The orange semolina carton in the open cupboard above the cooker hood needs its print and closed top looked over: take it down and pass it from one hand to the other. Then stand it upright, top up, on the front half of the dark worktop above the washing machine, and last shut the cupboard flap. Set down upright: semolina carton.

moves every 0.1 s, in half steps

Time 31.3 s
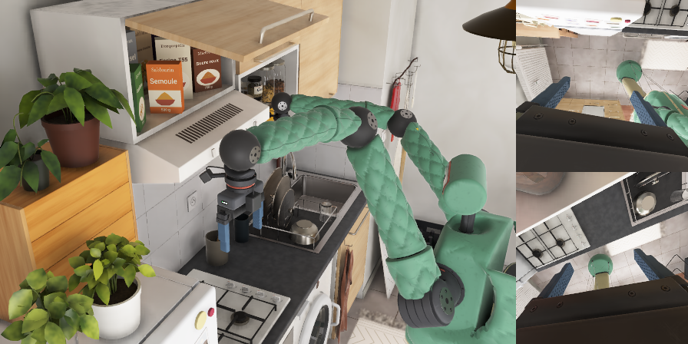C525 R530729778500600500559500581110e656693768 L496669513500600500559500581110e578635604

R503498497 L501498498
L502498494494494498500
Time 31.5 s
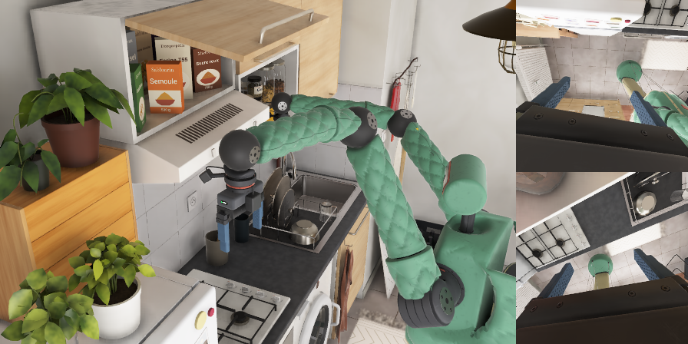C525 R530729778500600500559500581110e656693768 L495669513500600500559500581110e578635604

L505498491482484496500
R501496498 L506496489467470493500
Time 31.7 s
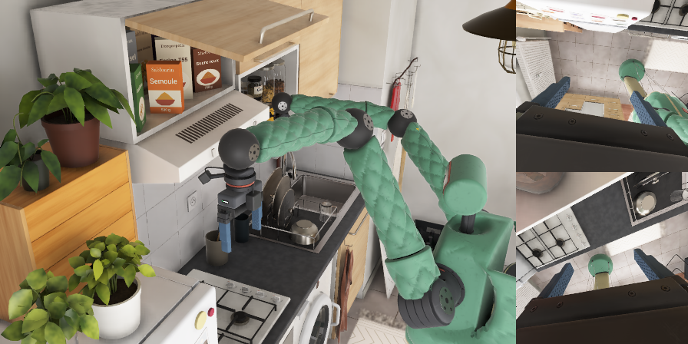C525 R530729777500600500559500581110e656693768 L496669511502600491553506585110e576638607

L504494489453458490500e432580587
L505492487442452491500e423598594
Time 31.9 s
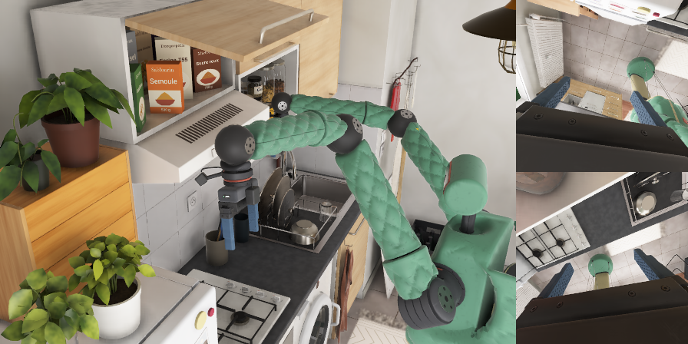C525 R530729777500600500559500581110e656693768 L496668511509596474539521590110e570645616

L508490484434450494500e418616599
L510488482429454497500e416632596
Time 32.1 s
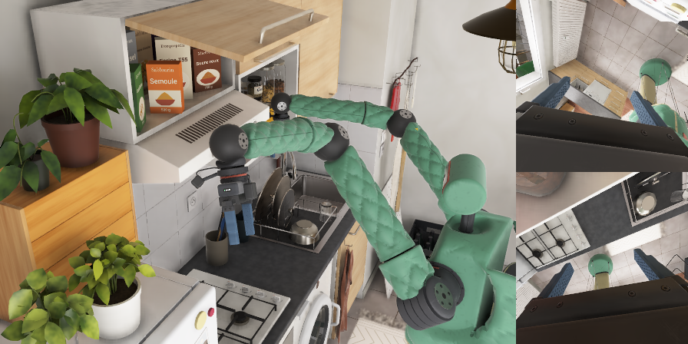C525 R530729778500600500559500581110e656693768 L497667509516587454523542588110e563655625

L511486480424458499500e414648591
L511484480422464499500e415658581
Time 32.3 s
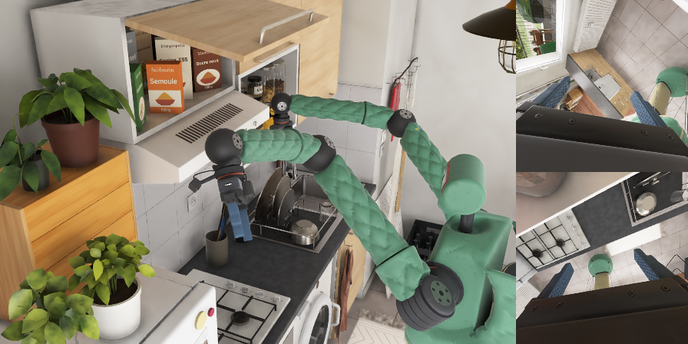C525 R530729778500600500559500581110e656693768 L497666508524572435511564576110e555668634

L511482480420470500500e418668573
L508482482423480497500e425670559
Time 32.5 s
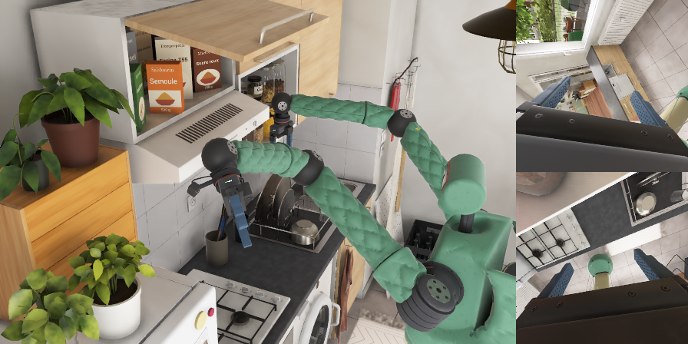C525 R530729778500600500559500581110e657693768 L498664507531552420505583556110e547684641

L506480487424486495500e435668548
L507478492425492491500e445666538
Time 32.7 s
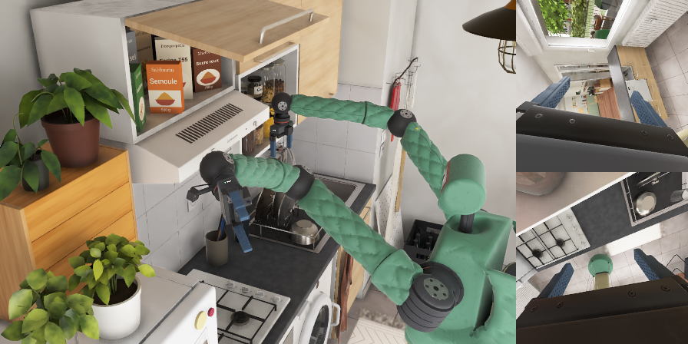C525 R530729778500600500559500581110e657693768 L499662506535528411504595531110e541699646

L509476499428496488500e448674529
L507476504430500482500e445688513
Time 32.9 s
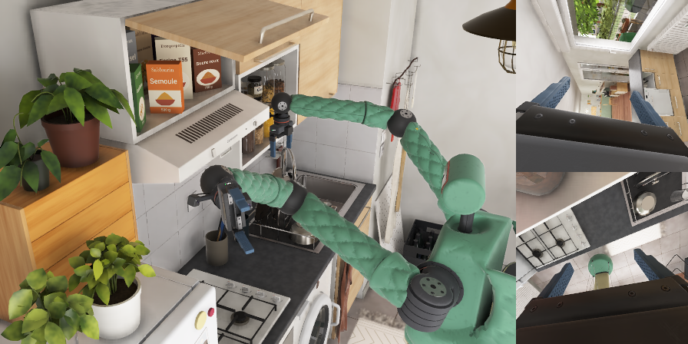C525 R530729778500600500559500581110e657693768 L499659507537504407508599507110e536715649

L506476513431502479500e448698499
L504474520434502475500
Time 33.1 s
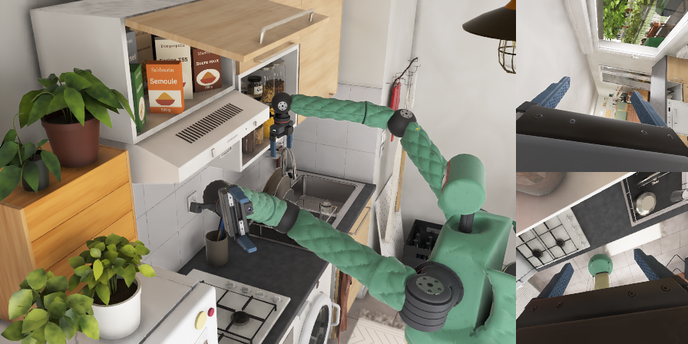C525 R530729778500600500559500581110e657693768 L500658508536484408514598489110e531733649

L502470530436502472500
L500470542439502469500
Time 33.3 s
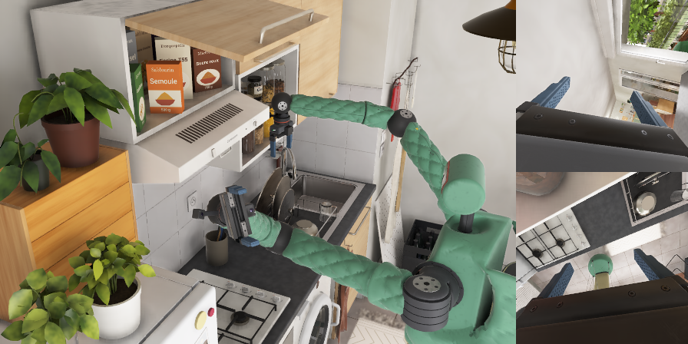C525 R530729778500600500559500581110e657693768 L500654513531455416525589461110e526752646

L499472552440500467500e465704424
L497470564440496467500e468696402
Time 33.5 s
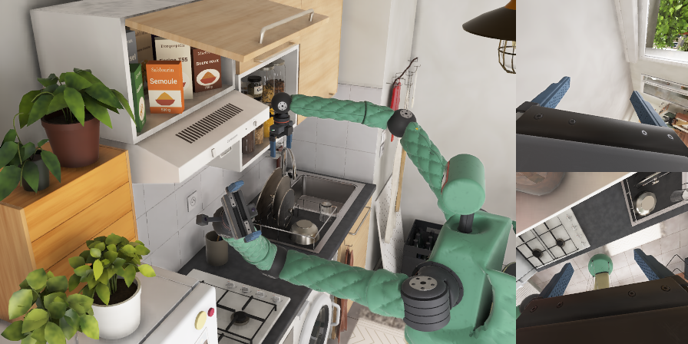C525 R530729778500600500559500581110e657692768 L499651520524435428535575444110e522772638

L496470575440494465500e471690376
L492472584442492465500e473682349
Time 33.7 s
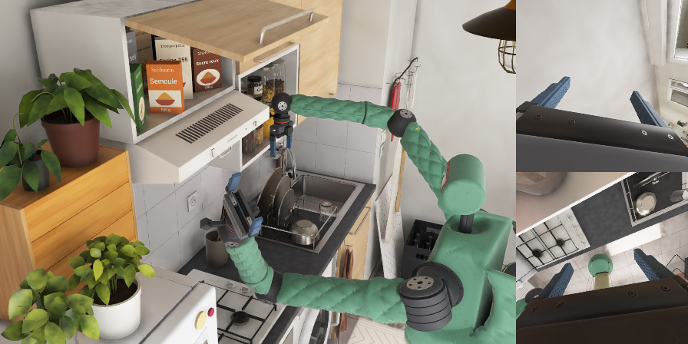C525 R530729778500600500559500581110e657693768 L499648528516419444545557431110e518790626

L490474592443490468500e478658330
L489476595445488470500
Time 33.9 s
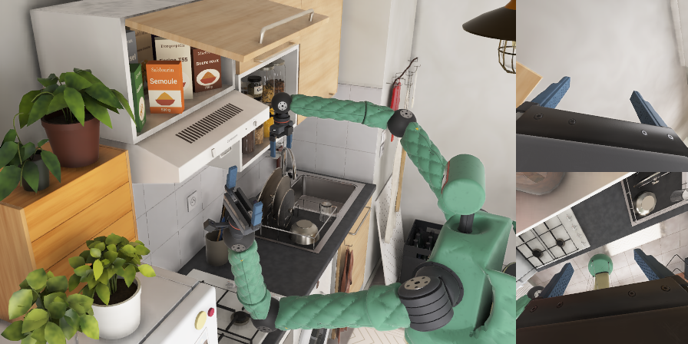C525 R530729778500600500559500581110e657693768 L497646539508408462552537423110e515806610

L488478597446486473500
L489480595451486477500
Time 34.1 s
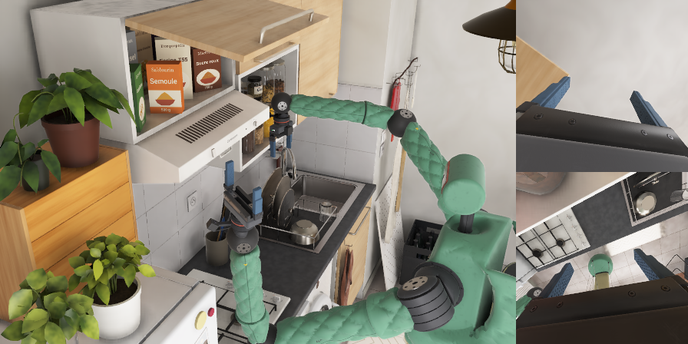C525 R530729777500600500559500581110e657692768 L495644548501402479559518421110e513816589

L488482597452486479500
L487480606451484483500
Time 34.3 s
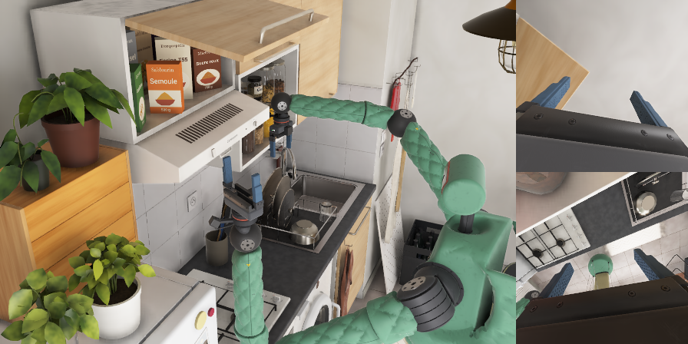C525 R530729777500600500559500581110e657693768 L494642559494400495563500422110e511820570

L487480607450484485500e488484312
L485480613448482484500e487456320
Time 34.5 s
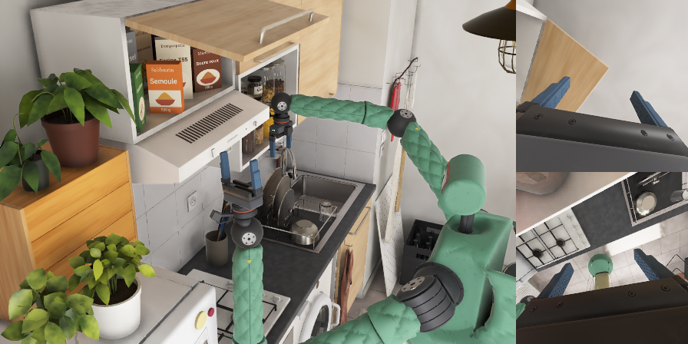C525 R530729777500600500559500581110e657693768 L492641568490401508566488426110e509818550

L482480614448482486500e486430337
L480478620446480490500e485406351
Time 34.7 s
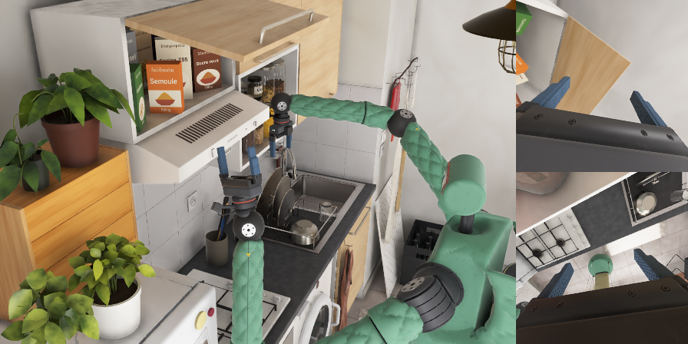C525 R530729777500600500559500581110e657693768 L489639583483406529570468437110e508812533

L479476624446480492500e485382366
R506498502 L482474614448482493500e485372389
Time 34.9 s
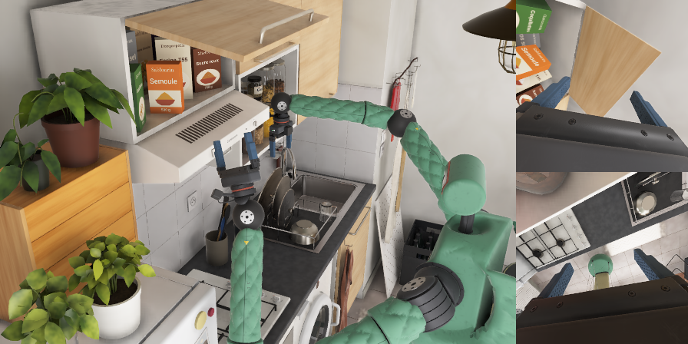C525 R530729777500600500559500581110e657693768 L486637596478413545573455449110e506800519

L482474608449482495500e487366409
L483476600453482496500e489368433
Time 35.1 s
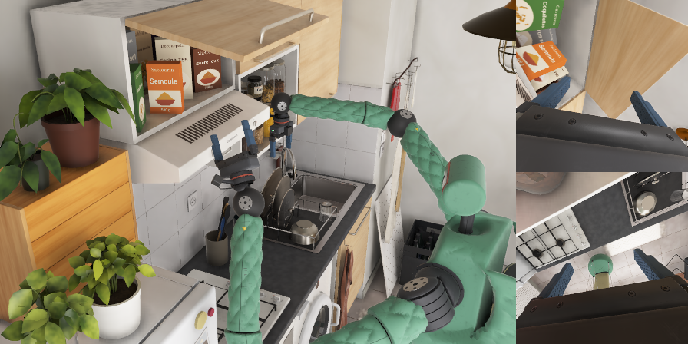C525 R530729777500600500559500581110e657693768 L484635607473423557575446462110e504786510

L482476591456482498500e490374461
L482476583458484498500e488388485
